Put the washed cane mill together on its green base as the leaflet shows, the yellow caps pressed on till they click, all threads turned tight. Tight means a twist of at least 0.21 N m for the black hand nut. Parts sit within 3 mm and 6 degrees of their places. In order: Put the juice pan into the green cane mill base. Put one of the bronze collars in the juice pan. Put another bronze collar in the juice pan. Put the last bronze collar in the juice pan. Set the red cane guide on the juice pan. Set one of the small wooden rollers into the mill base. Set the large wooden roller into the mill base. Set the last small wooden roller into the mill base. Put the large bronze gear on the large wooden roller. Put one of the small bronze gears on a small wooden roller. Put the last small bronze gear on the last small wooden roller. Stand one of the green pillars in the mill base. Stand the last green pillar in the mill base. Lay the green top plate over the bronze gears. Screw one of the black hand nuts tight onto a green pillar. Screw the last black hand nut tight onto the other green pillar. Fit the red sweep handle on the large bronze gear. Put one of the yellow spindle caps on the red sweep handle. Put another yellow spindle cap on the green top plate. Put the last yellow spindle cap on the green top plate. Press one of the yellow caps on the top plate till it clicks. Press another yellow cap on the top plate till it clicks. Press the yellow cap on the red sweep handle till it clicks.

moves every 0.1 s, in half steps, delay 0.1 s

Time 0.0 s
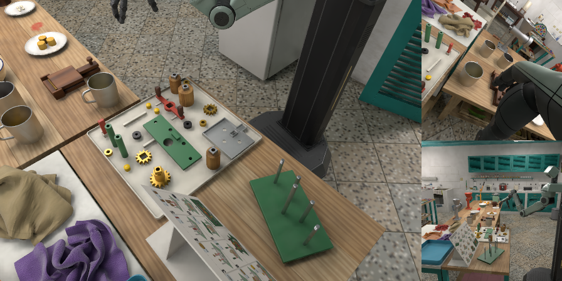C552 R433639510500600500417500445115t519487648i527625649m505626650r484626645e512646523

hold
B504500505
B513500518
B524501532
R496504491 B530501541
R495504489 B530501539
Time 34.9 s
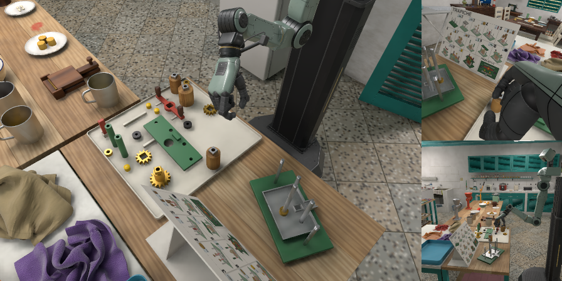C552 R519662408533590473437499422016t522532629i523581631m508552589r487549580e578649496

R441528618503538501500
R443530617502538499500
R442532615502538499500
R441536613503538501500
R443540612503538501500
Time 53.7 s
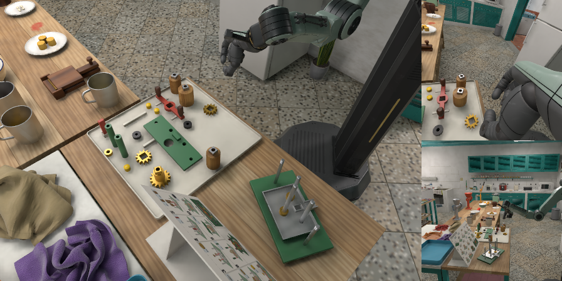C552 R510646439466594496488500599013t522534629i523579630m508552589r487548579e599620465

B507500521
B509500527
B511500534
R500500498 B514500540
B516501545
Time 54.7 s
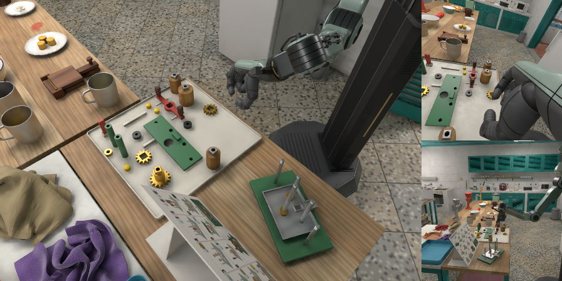C552 R518646400468594487461500592013t522534629i523579630m508552589r487548579e597620449

B523501566
B523502568
B524502569
B524502567
B524502565
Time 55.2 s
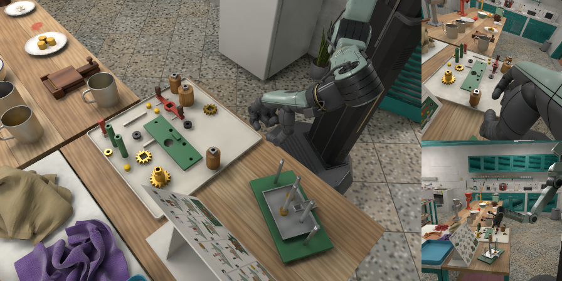C552 R535646368473594479439500579013t522534629i523579630m508552589r487548579e599620435

R500500500 B523502563
B522501560
B520501557
B519501555
B518501551
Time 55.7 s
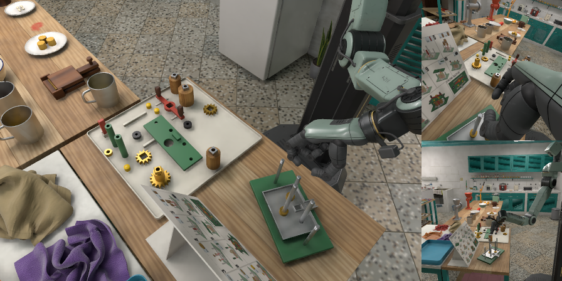C552 R558646342478594474422500563013t522534629i523579630m508552589r487548579e603620423

B516501545
R498500501 B514501539
B512501533
R498498501 B510501527
B507501520
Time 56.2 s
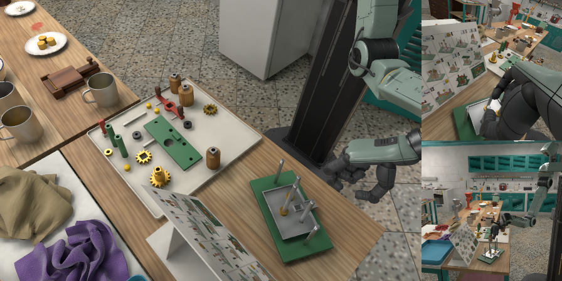C552 R577646328483594470413500549013t522534629i523579630m508552589r487548579e609620416

B504501513
R499500503 B502501506
R499500503
hold
hold
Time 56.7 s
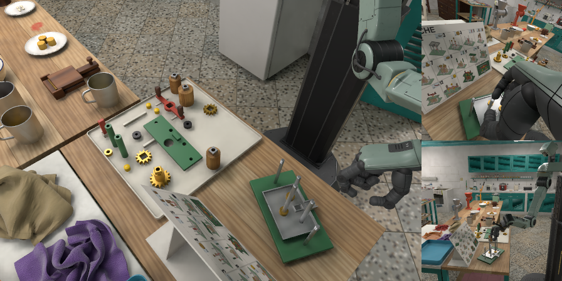C552 R582646325484594470411500545013t522534629i523579630m508552589r487548579e610620414

hold
R472496511500496500500 B500500500
R440490523502492499500
R409484538502490499500
R387482546504486498500
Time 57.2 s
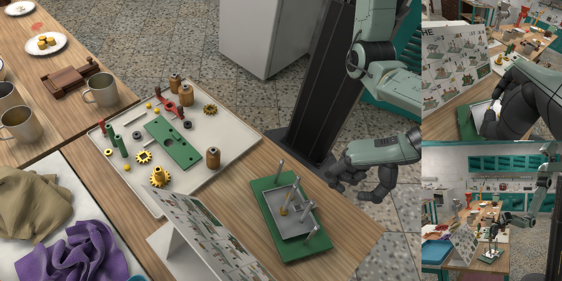C552 R574645328486594470409500541013t522534629i523579630m508552589r487548579e607622416

R378482550504486498500
R379480548502486499500
R379480548503486501500
R380482550503486501500
R380480550503486501500
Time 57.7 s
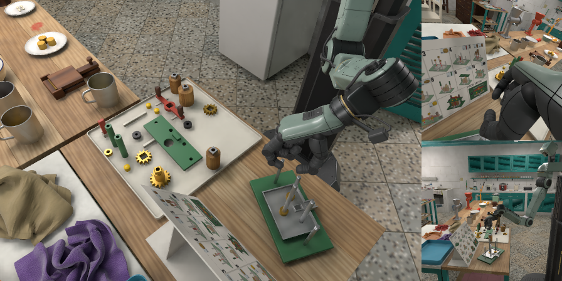C552 R540640342492595471404501528013t522534629i523579630m508552589r487548579e593628427

R378480550504486500500
R377480549504486500500
R379480548503486501500
R380482550503486501500
R380480550503486501500
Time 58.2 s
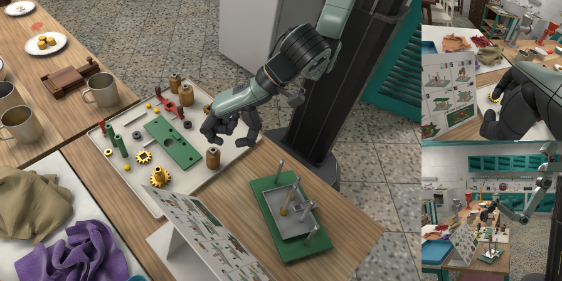C552 R507634356497596474401501514013t522534629i523579630m508552589r487548579e579627432

R379480548503484501500
R379480548504484503500
R379482548504486503500
R379480548503486501500
R384480545503488501500
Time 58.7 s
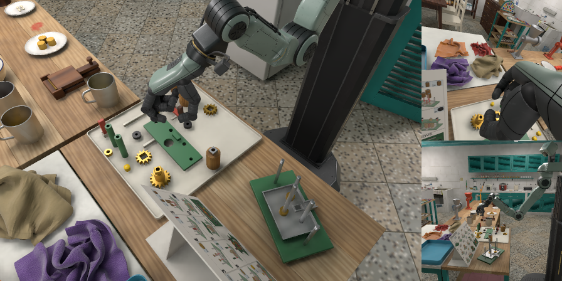C552 R474629369501597477400500499013t522534629i523579630m508552589r487548579e560622435

R395482540503488501500
R421488530501490502500
R448490520501494502500
R475494507
hold
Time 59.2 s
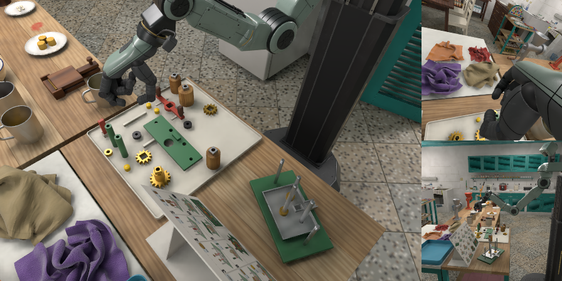C552 R451625379503598479401501489013t522534629i523579630m508552589r487548579e544613437

hold
hold
R500502500
R500506500
R500516500e501518502
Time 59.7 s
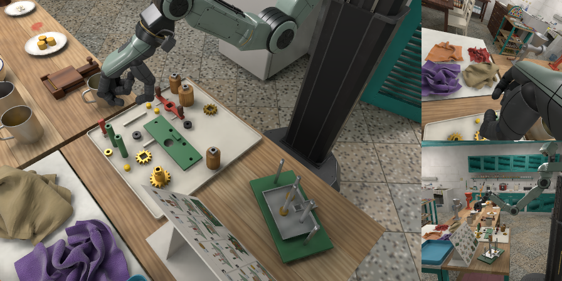C552 R451626378502598479401500490013t522534629i523579630m508552589r487548579e544613437

R502526499e500530500
R502536499e500540500
R500544500e501544502
R500554500e504548503
R500550500e504546503
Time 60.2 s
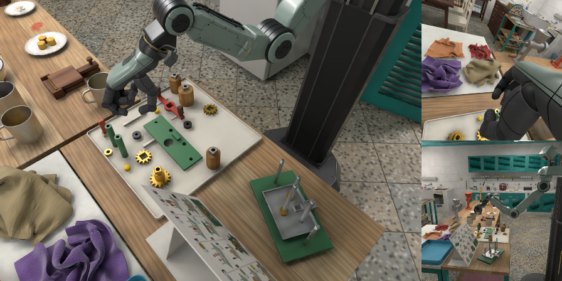C552 R452636378502598479401500490013t522534629i523579630m508552589r487548579e544621437

R500544500e501542502
R500540500e501540502
R500540500e501540502
R500538500e500540500
R500540500e500542500
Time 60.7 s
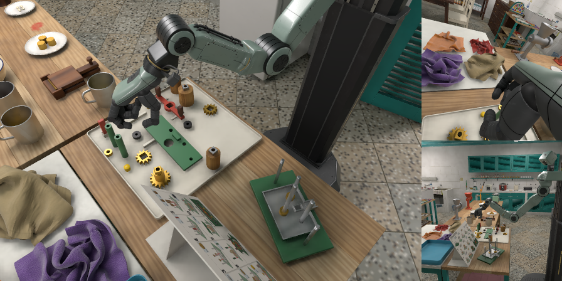C552 R452648378502598479401500490013t522534629i523579630m508552589r487548579e544633437

R500540500e500542500
R500542500e501542502
R500538500e500540500
R500538500e500540500
R500540500e501542502
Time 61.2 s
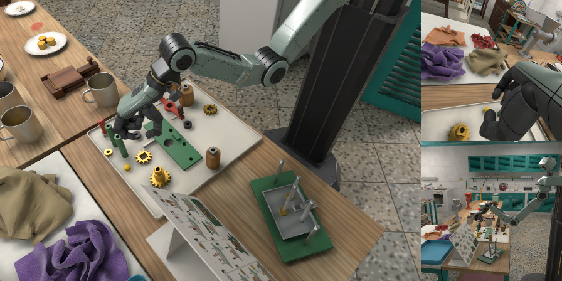C552 R451659378502598479401500490013t522534629i523579630m508552589r487548579e544644437

R500542500e501542502
R500540500e500542500
R500540500e500542500
R500540500e501542502
R500536500e500540500
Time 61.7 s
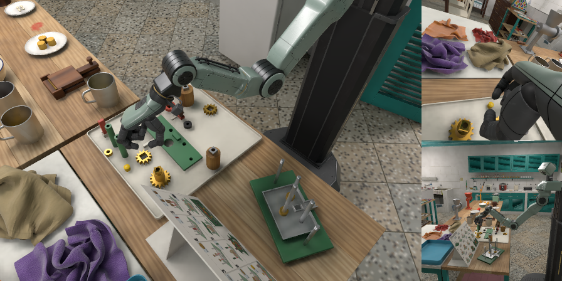C552 R451671378502598479401500490013t522534629i523579630m508552589r487548579e544655437

R500526500e497536499
R500514500e497522499
hold
hold
hold
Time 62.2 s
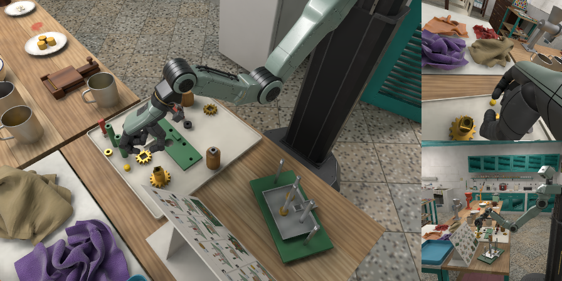C552 R451675378502598479401500490013t522534629i523579630m508552589r487548579e544663437

hold
R470500512500496500500t500499500i500501500
R438498524500492500500t500497500i500503500
R408496539503488501500
R391496544503486501500
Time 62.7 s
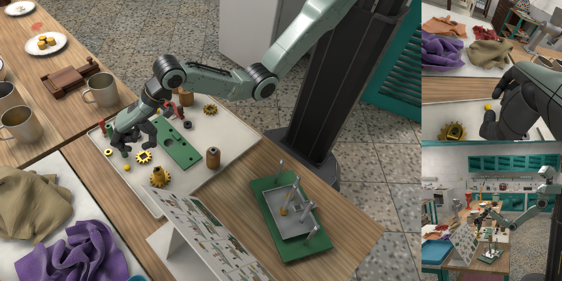C552 R443675382503598480401500485015t522532629i523581630m508553589r487548579e539659438

R392494544503488501500
R406496539501490502500
R415498535502490504500
R430510530502492504500
R445524524502494504500
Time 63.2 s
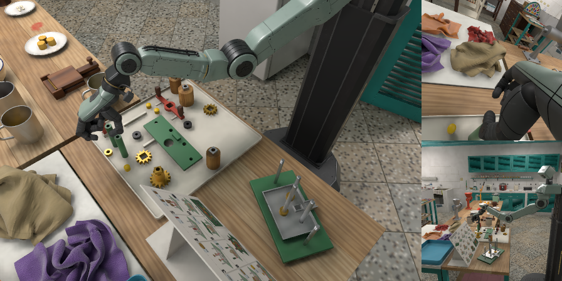C552 R416674392506598483403501474017t522531629i523582630m508553589r487548579e521641443

R453536518499494503500
R467540511499496503500
R487544506
R500532500
R502514499
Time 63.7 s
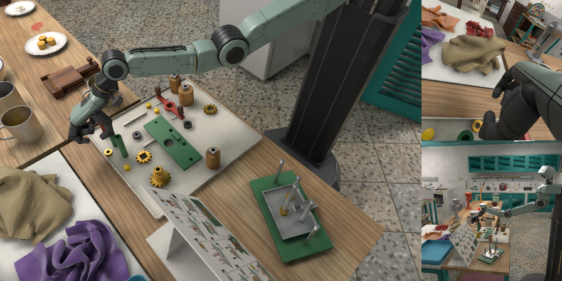C552 R408685396506598483404500471017t522531629i523582630m508553589r487548579e514630445

hold
hold
R509520500
R519538502
R521546501
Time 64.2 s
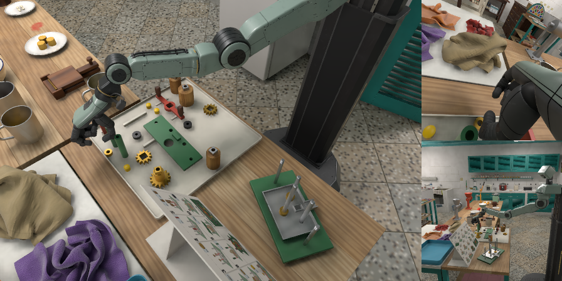C552 R409688396505598483404500471017t522531629i523582630m508553589r487548579e515633445

R514540502
R507536501
R503530501
R500528500
R500530500
